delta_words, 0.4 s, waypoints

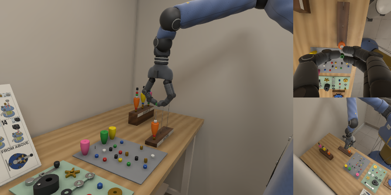R 64 213 806, 1 100 0, 88 0 -48, 5, tips 0 -16 159, 15 10 160, -15 14 160. Base. Camera 393, 2 22 97, 100 -7 0

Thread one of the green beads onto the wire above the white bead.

R down 18 tipaway 0 close 1t500500500i500500500m500498499 B500500500
